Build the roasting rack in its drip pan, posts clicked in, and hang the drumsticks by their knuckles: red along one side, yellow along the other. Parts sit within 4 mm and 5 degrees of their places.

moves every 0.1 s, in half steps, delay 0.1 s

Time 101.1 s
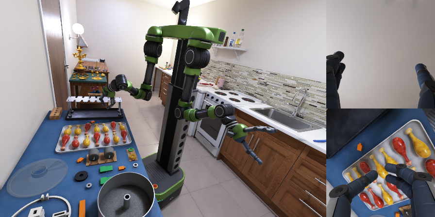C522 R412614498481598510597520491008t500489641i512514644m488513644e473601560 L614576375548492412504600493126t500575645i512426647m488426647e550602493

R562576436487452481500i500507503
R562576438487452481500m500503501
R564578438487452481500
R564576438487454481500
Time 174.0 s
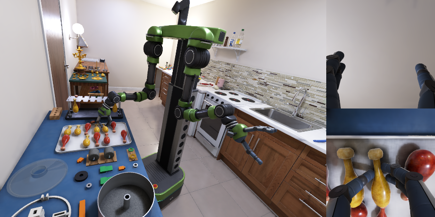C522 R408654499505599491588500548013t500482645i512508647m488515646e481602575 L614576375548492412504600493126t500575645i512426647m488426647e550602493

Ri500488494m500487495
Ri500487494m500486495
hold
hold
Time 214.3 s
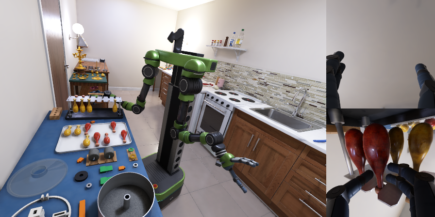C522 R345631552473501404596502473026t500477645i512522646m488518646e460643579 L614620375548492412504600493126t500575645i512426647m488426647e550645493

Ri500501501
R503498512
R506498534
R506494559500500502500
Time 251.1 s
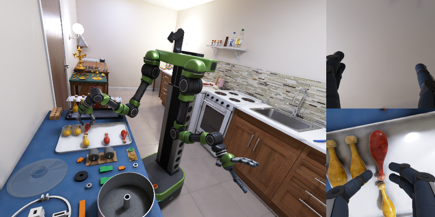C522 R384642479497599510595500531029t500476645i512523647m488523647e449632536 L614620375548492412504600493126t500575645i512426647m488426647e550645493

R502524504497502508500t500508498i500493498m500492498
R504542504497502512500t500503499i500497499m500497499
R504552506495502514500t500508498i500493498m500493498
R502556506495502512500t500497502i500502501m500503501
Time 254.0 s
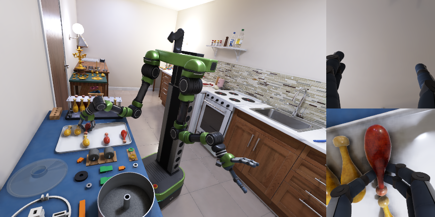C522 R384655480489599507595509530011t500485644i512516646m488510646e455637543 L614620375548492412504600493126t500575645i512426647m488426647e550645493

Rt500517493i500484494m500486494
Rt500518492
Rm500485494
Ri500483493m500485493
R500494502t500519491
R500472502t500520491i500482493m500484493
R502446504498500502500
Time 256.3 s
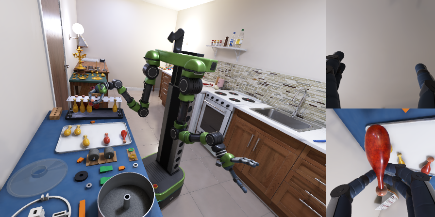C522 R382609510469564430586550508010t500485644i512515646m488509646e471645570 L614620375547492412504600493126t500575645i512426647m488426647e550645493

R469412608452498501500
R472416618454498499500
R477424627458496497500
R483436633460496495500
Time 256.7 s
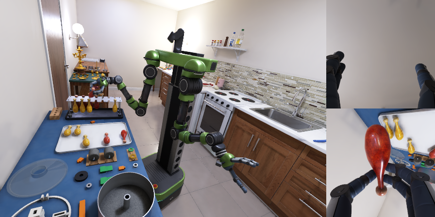C522 R377596527470543415586550495010t500485644i512515646m488509646e467644573 L614620375547492412504600493126t500575645i512426647m488426647e550645493

R487456641464494492500
R488476646469494488500
R488502648473494484500
R486526643473494480500
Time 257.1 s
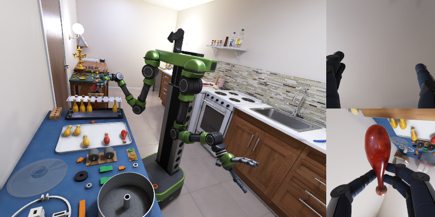C522 R374589549474527407589544488010t500485644i512515646m488509646e461643578 L614620375547492412504600493126t500575645i512426647m488426647e550645493

R487552635476494474500
R490572626476494472500
R493594610476494470500
R498610594476492468500
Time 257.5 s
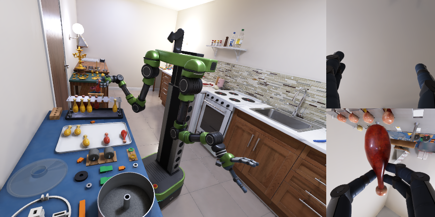C522 R372597570480517403594530486010t500485644i512515646m488509646e459642585 L614620375547492412504600493126t500575645i512426647m488426647e550645493

R503626574476492468500
R508632553476492468500
R514628523478492470500
R520614497482492475500
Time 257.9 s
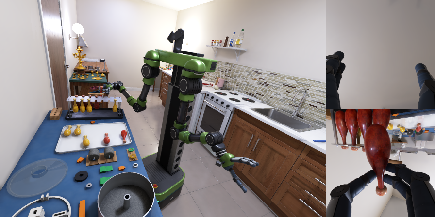C522 R372616582487506401599511488010t500485644i512515646m488509646e462643586 L614620376547492412504600493126t500575645i512426647m488426647e550645493

R524582474487494483500
R522548463
R518520467
R509506481500500498500
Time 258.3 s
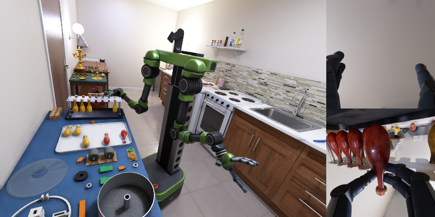C522 R376629578490500400600501490010t500485644i512515646m488509646e466644582 L614620375548492412504600493126t500575645i512426647m488426647e550645493

hold
hold
hold
hold
hold
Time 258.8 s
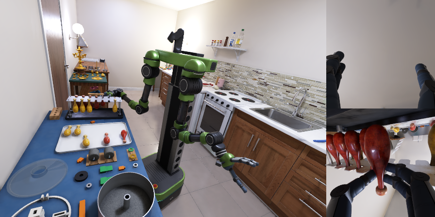C522 R376630576490500400600500490010t500485644i512515646m488509646e468644581 L614620375548492412504600493126t500575645i512426647m488426647e550645493

R502498500
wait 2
R509500489
R516502477502500502500
R518502465
R519500461
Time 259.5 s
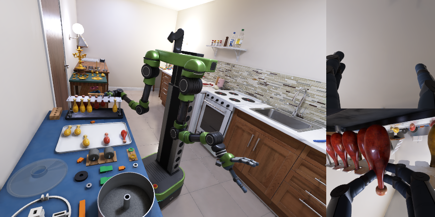C522 R377630574490501400600500490010t500485644i512515646m488509646e469645580 L614620376548492412504600493126t500575645i512426647m488426647e550645493

R517498461
R517498461t500520491i500480491
R514502467
R512506473
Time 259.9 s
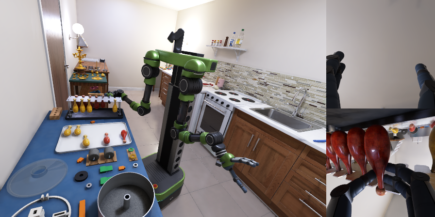C522 R380630568490501400600501490010t500485644i512515646m488509646e474645577 L614620375548492412504600493126t500575645i512426647m488426647e550645493

R507506482
hold
hold
hold
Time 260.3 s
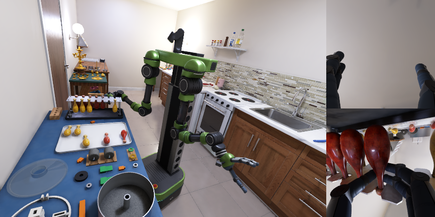C522 R381631565490501400600501490010t500485644i512515646m488509646e476645575 L614620375548492412504600493126t500575645i512426647m488426647e550645493

hold
Rt500511496i500490496m500491496
Rt500499500i500499500m500499500
Rt500499500i500501500m500501500
Rt500498500i500503500m500503500
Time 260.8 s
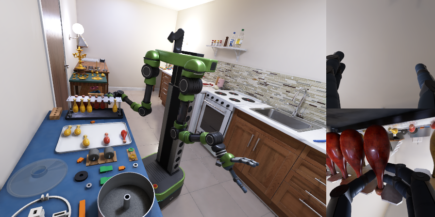C522 R381631565490501400600501490013t500483645i512516646m488510646e476645575 L614620375548492412504600493126t500575645i512426647m488426647e550645493

Rt500498500i500504500m500504500
Rt500494500i500507500m500511500
Rt500494500i500505500
Rt500496500i500503500
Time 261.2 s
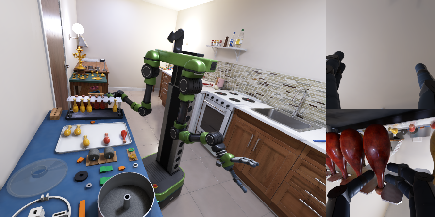C522 R381631565490501400600501490023t500479645i512521646m488517646e476645575 L614620375548492412504600493126t500575645i512426647m488426647e550645493

R502500500
Rm500502500
R501500512
R502498532
R498498554
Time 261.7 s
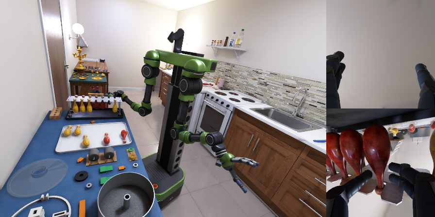C522 R381631565490501400600501490029t500476645i512523646m488522646e476645575 L614620375548492412504600493126t500575645i512426647m488426647e550645493

R495498570
R491498572
R492498566
R495498548
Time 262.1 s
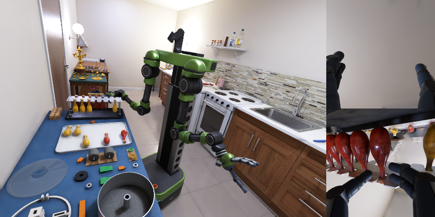C522 R380631574490501400600501490030t500476645i512523646m488523646e472645578 L614620375547492412504600493126t500575645i512426647m488426647e550645493

R498500528
hold
hold
R502498502
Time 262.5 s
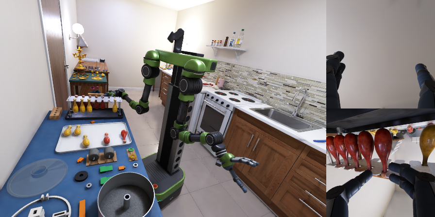C522 R380631580490501400600501490030t500476645i512523646m488523646e469644581 L614620376547492412504600493126t500575645i512426647m488426647e550645493

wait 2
R502494500e500494500 L502494500e500494500
R502484500e500484500 L502484500e500484500
R500470500e500470500 L502472500e500470500
R500458500e500458500 L502458502e500458502
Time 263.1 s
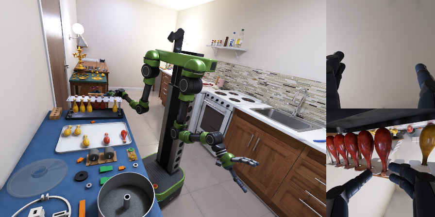C522 R380630581490501400600501490030t500476645i512523646m488523646e469644581 L614619375547492412504600493126t500575645i512426647m488426647e550644493

R500444500e498450502 L500446502e500450500
R502434500e498446502 L500434502e502446496
R502434500e498444502 L500436500e502444496
R502436500e498444502 L502436500e502444496
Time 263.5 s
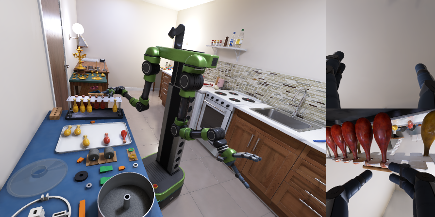C522 R379622581490501400600501490030t500476645i512523646m488523646e469636581 L614611376548492412504600493126t500575645i512426647m488426647e550637493

R502440500e498444502 L502440500e500444498
R502444500e500444500 L502444500e500444500
R502444502e500444500 L502444500e500444500
R502442502e500444500 L502444500e500444500
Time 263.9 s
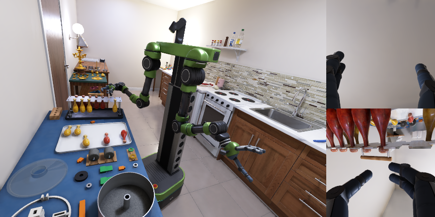C522 R380612580490501400600501490030t500476645i512523646m488523646e469628581 L614601376548492412504600493126t500575645i512426647m488426647e550628492

R502444502e500444500 L502446500e500444502
R500442500e500444500 L502444500e500444500
R500446500e500444500 L502446500e500444502
R500444500e500444500 L500446502e500444502
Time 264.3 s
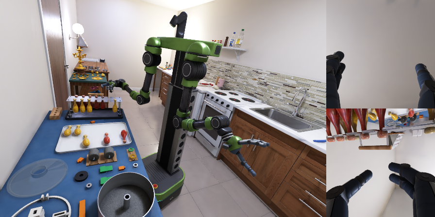C522 R380604581490501400600501490030t500476645i512523646m488523646e469619581 L614592375548492412504600493126t500575645i512426647m488426647e550620492

R502444500e500444500 L500444502e500444502
R502444500e500444500 L500444502e500444502
R502442500e500444500 L502442500e500444500
R502442500e500444500 L502444500e500444500
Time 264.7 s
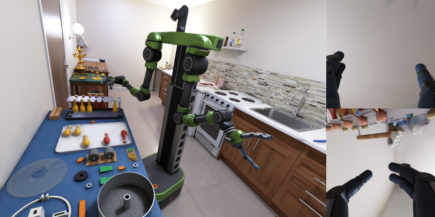C522 R379595581490501400600501490030t500476645i512523646m488523646e469610581 L614583376548492412504600493126t500575645i512426647m488426647e550611492

R502444500e500444500 L502446500e500444500
R502444500e500444500 L502446500e500444500
R502446500e500444500 L502446500e500444502
R502452502e500444500 L502452500e498444504
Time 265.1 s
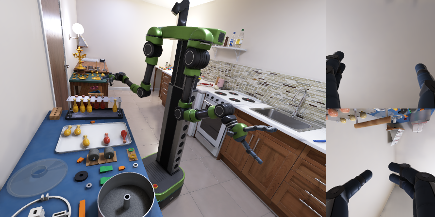C522 R380586580490501400600501490030t500476645i512523646m488523646e469601581 L614575375548492412504600493126t500575645i512426647m488426647e550602492

R502462502e500448500 L502462500e496448506
R502474502e500464500 L502476502e498464506
hold
hold
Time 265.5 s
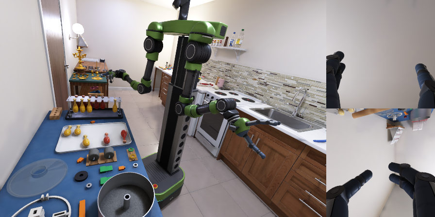C522 R380579581490501400600501490030t500476645i512523646m488523646e469593581 L614568375547492412504600493126t500575645i512426647m488426647e550593493

hold
hold
R491504477508496501500
R483512455518494499500
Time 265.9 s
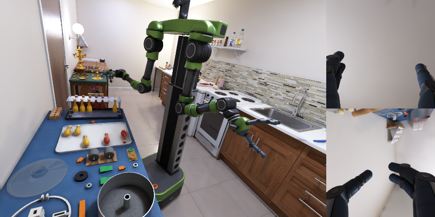C522 R380579581490501400600501490030t500476645i512523646m488523646e469592581 L614568376548492412504600493126t500575645i512426647m488426647e550593493

R471522424530488498500
R462530403540486497500
R459536389546484497500
R458540383548484499500
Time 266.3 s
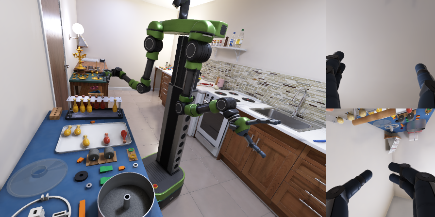C522 R375583569497517402600501497030t500476645i512523646m488523646e467592581 L614567376548492412504600493126t500575645i512426647m488426647e550593493

R460544381548484499500
R462546379550484501500
R466550379550484503500
R468552380550484505500
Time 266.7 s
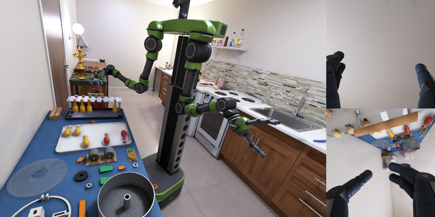C522 R368591550506543410600500507030t500476645i512523646m488523646e463591579 L614567376548492412504600493126t500575645i512426647m488426647e550593493

R472556378550484505500
R476560378550484507500
R482564379547486509500
R488568379547486509500
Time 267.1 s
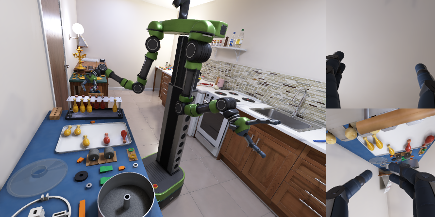C522 R364601531512566426599499516030t500476645i512523646m488523646e457590574 L614567376548492412504600493126t500575645i512426647m488426647e550593493

R494572379547486511500
R500578380547484511500
R506586382547484513500
R512592385547484515500
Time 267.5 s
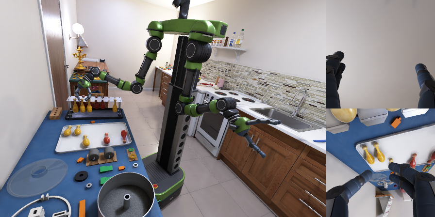C522 R362613512514584447597499524030t500476645i512523646m488523646e453589567 L614567375548492412504600493126t500575645i512426647m488426647e550593493

R515596389547484515500
R519598391545482517500
R521594401543484517500
R522588411537484517500
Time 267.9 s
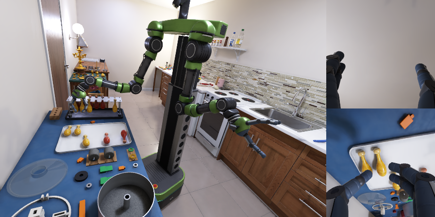C522 R364629494510595471594500533030t500476645i512523646m488523646e450587559 L614567375548492412504600493126t500575645i512426647m488426647e550593493

R521572429531486514500
R518556447523490510500
R512532469514494507500
R507516484
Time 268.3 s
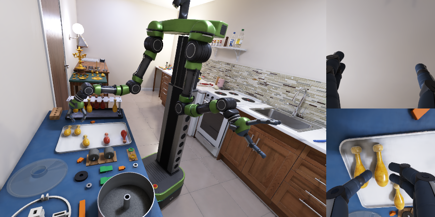C522 R367641483505599489592500540030t500476645i512523646m488523646e449585550 L614568375548492412504600493126t500575645i512426647m488426647e550593493

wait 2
R500498502500500500500
hold
R500506502t500502500i500499500m500499500
R498522504500498500500t500509497i500493498m500493498
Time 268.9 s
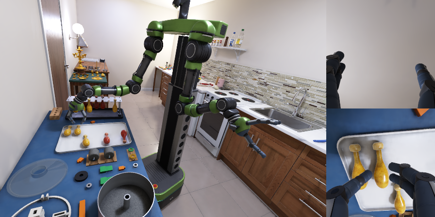C522 R367642482504599490591500540030t500476645i512523646m488523646e448584549 L614567375548492412504600493126t500575645i512426647m488426647e550593493

R498540504500496500500t500503500i500498500m500498500
R498552504t500510497i500491498m500492498
R500554502t500496501i500502501m500502501
R502548500500498500500
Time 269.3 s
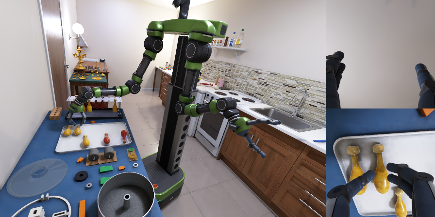C522 R367647482504599491591500542019t500482644i512518645m488519645e448584548 L614568375548492412504600493126t500575645i512426647m488426647e550593493

R502536500t500494502
Rm500502501
hold
R502502502
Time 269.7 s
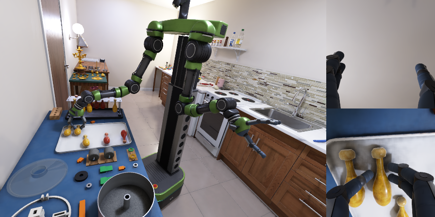C522 R367654482505599491590500543025t500478645i512520646m488521646e447583548 L614567375547492412504600493126t500575645i512426647m488426647e550593493

hold
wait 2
Rt500504500i500497500m500496500
Ri500496500m500495500
R500500502t500504500i500496500m500495500
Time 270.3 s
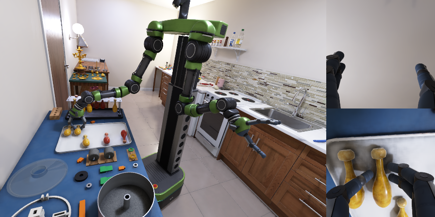C522 R367655482504599491590500543025t500479645i512520646m488521647e447583548 L614567375548492412504600493126t500575645i512426647m488426647e550593493

Rt500504500i500496500m500495500
Rt500502500i500496500m500499500
Rt500499500i500496500
Ri500496500
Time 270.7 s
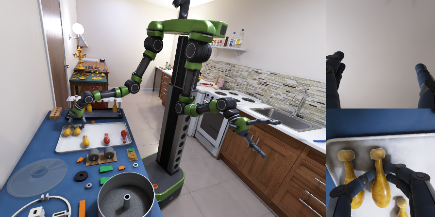C522 R367655482505599491590500543016t500483645i512515646m488517647e447583548 L614567375548492412504600493126t500575645i512426647m488426647e550593493

Ri500496500
Ri500496500
Ri500495500
Ri500495500
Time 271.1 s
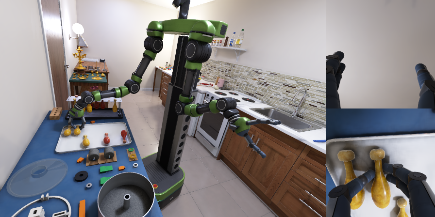C522 R367655482505599491590500543016t500481645i512511647m488517647e447583548 L614567375548492412504600493126t500575645i512426647m488426647e550593493

Rt500505499i500497499m500495499
Rt500513495i500493496m500490496
Rt500515494i500492496m500489496
Rt500515494i500490495m500488496
